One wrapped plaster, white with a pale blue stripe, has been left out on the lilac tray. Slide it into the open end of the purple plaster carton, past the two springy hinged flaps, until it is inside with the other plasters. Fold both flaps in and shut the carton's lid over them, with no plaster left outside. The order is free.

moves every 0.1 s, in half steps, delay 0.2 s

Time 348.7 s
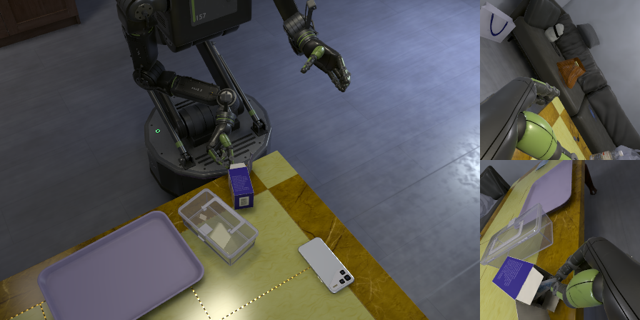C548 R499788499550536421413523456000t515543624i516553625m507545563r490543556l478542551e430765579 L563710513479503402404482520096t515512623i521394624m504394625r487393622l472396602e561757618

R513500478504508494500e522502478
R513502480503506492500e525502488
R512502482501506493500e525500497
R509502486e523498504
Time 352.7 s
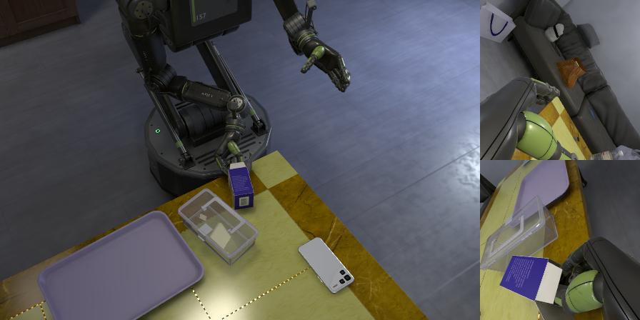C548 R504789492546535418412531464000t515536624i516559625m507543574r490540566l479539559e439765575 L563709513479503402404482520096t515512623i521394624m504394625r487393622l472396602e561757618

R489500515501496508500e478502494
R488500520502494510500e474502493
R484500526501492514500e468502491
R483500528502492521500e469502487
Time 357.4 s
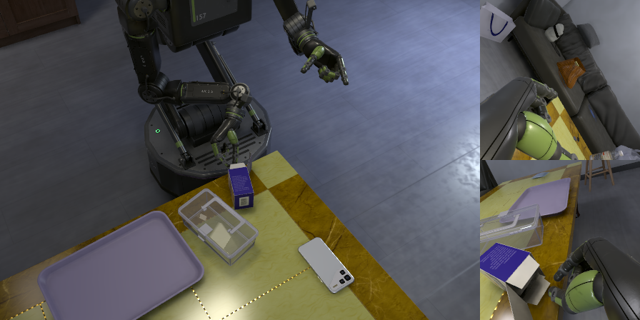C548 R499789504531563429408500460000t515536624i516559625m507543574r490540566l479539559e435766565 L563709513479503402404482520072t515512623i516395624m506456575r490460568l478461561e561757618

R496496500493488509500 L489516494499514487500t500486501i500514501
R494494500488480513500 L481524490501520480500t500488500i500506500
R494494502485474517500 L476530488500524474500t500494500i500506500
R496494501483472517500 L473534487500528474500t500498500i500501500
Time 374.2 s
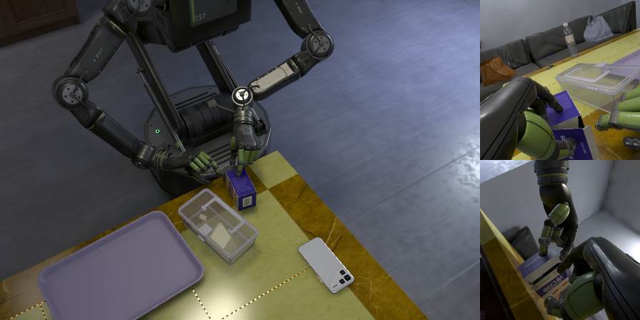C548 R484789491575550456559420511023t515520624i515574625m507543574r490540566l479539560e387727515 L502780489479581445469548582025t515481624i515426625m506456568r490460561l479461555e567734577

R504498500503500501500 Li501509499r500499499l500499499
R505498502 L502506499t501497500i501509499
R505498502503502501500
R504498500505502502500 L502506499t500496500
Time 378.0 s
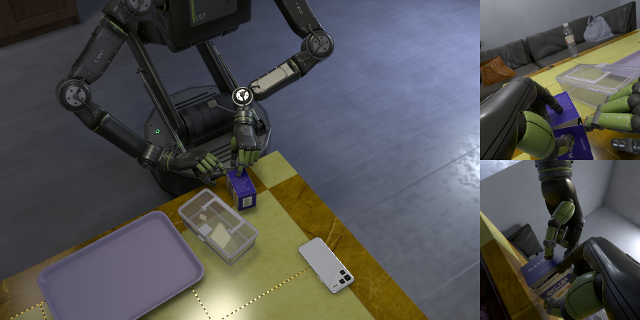C548 R489790490574552457561421508024t515519625i515574625m507543574r490540566l479539560e389728514 L502780488479581445469548582019t515476624i515427626m506457574r490460565l478461559e567734576

L500504500i500508499m500500498r500499498l500499498
L502502499
L503500497
R500498500i500502500 L503500497t501496500i501508499
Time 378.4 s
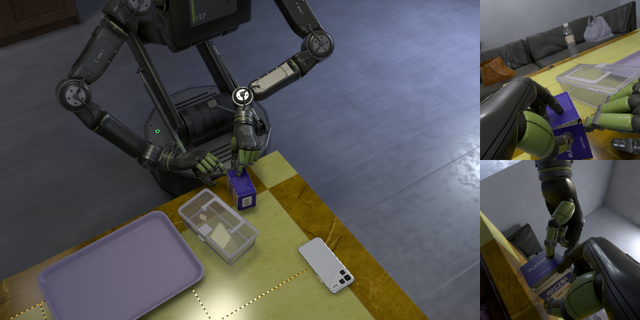C548 R489790489574552457561421508024t515519625i515574625m507543574r490540566l479539560e389728514 L502779488479581445469548582016t515473624i515429625m507457570r490460562l479460556e567734576

R498498501 L501498497t501495500
Lt501494499
Lt501493499i500507499
Ri499500500
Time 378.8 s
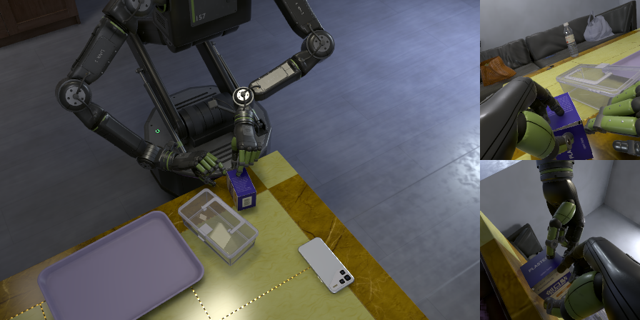C548 R489790489574552457561421508025t515519625i515575625m507543574r490540566l479539560e389728514 L503779488479581445468547582015t515474624i516432625m507457570r490459562l479460556e567733576

hold
Ri500499500
R490496502 L502502499499500498500t501493499i501507499
R477490501 L501504502497500499500
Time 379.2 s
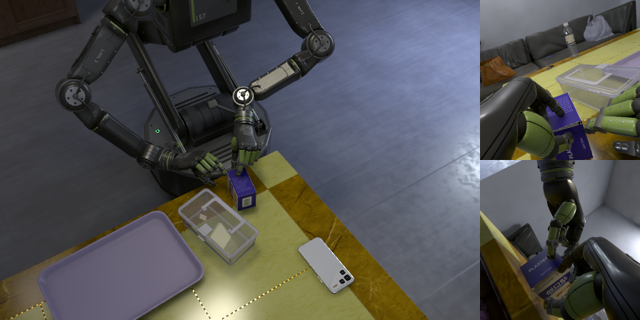C548 R489790490574552457561421508025t515519625i514575625m507543574r490540566l479539560e389728514 L503779488479581445469547582010t515471624i515434625m507457570r490459562l479460556e567733576

R459472499i500499500 L501504502495500498500
R446450494 L501506502492500497500t500494498i500507498e494506502
R440436490 L501506502490500497500
R442434489 L501506502490500497500t500494499i500507498
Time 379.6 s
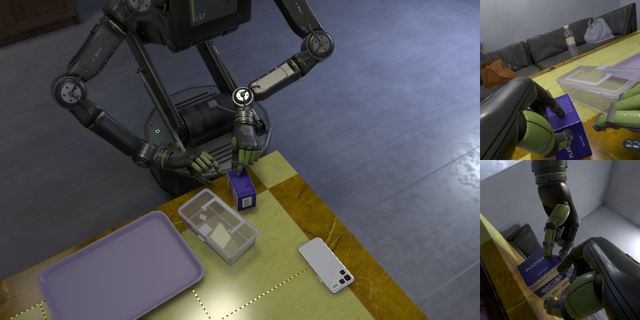C548 R482786489574552457561421508024t515519625i515574625m507543574r490540566l479539560e382721515 L503779488480580443469551581008t516469624i516435625m507457570r490459562l479460556e567734576

R453446491 L503508501490500497500
R472464494 L502508499492500497500
R488482496 L502508499493500499500
L502508499495498498500
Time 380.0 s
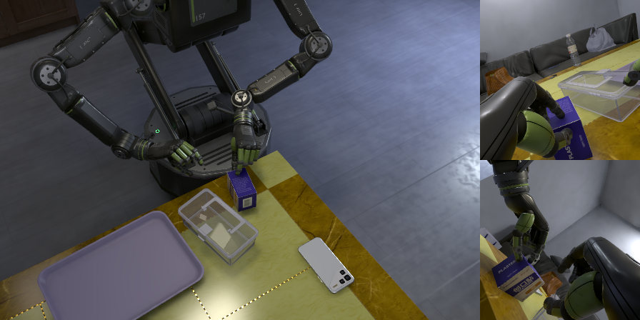C548 R471774487574552457561421508024t515519625i515574625m507543574r490540566l479539560e374709516 L502779488482575437471558576006t516467624i515436625m507457570r490459562l479460556e566736578

R500498500
L503506501500500500500
hold
hold
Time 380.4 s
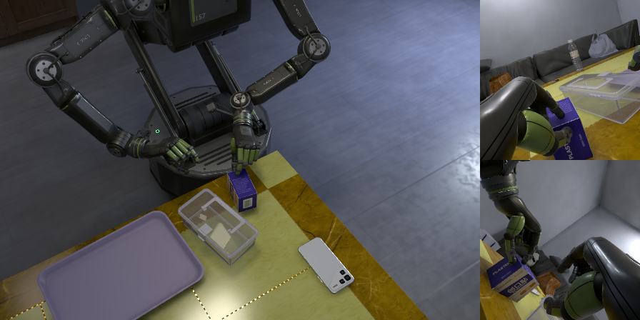C548 R470772487574552457561421508024t515519625i515574625m507543574r490540566l479539560e374708516 L502779487484573434471561574005t516466624i515436625m507457570r490459562l479460556e565737578

L503504501
L503500501t500501499i501503499r500500501l500501501
L501494504t499510500i500494500m500500502r500500502l500500502
L502484506t499518501i500486501m500501503r500501503l500500502e507490495
L507460508t499518501i499484501m500500504r500501503l500500502e520480496
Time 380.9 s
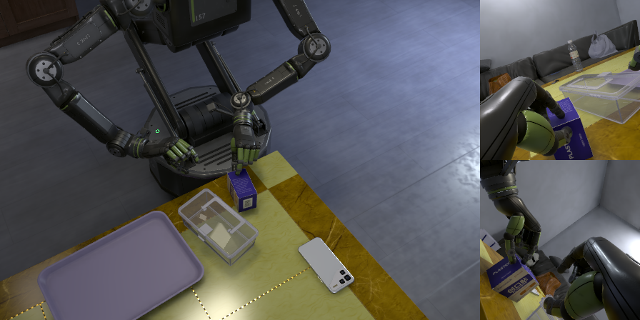C548 R470772487574552457561421508024t515519625i515574625m507543574r490540566l479539560e374708516 L503779488483573434471561574005t516466623i516437625m507457570r490459562l479460556e566737578

L519438510r500500502e534470499
L538424513t500505500e549460509
L554420517r500500501l500500501e559452517
L566426519e562450527
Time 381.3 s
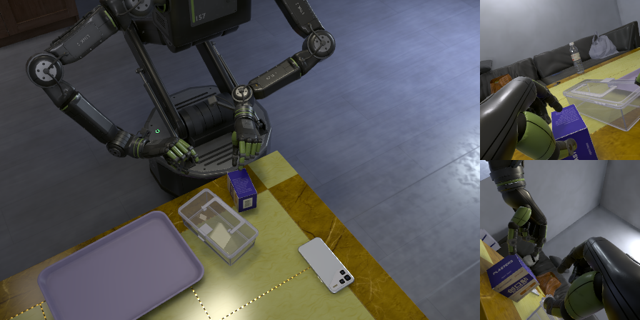C548 R470772487574552457561421508024t515519625i515574625m507543574r490540566l479539560e374708516 L505770490483573434471560574031t515485624i515421626m507457574r490460565l478460558e573731579

L567436516e559450530
L552452512l501501501
L533470508
L515486505
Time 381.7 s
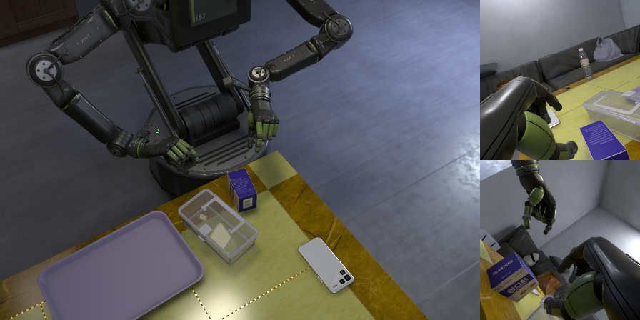C548 R470772487574552457561421508024t515519625i515574625m507543574r490540566l479539560e374708516 L519755493483573434471560574032t515486624i515421626m507457574r490460566l478460559e585721585

hold
hold
hold
hold
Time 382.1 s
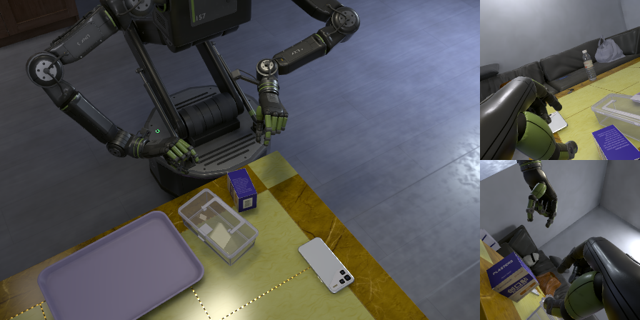C548 R470772487574552457561421508024t515519625i515574625m507543574r490540566l479539560e374708516 L521753494483573434472560575032t515486624i515421626m507457574r490460566l479461560e586720586

hold
L503500501
hold
hold
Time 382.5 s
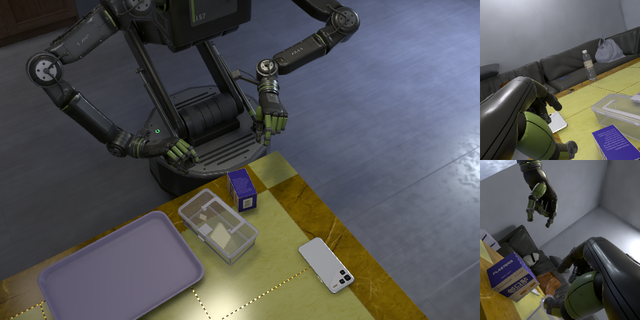C548 R470772487574552457561421508024t515519625i515574625m507543574r490540566l479539560e374708516 L521753494483573434471560575032t515486624i515421626m507457574r490460566l479461560e586720586

hold
hold
hold
hold
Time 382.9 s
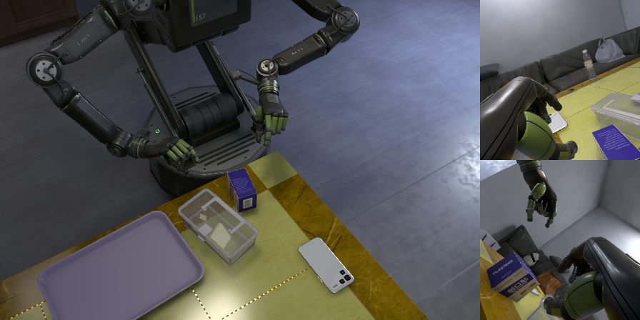C548 R470772487574552457561421508024t515519625i515574625m507543574r490540566l479539560e374708516 L522753494483573434471560575032t515486624i515421626m507457574r490460566l479461560e586720586

done
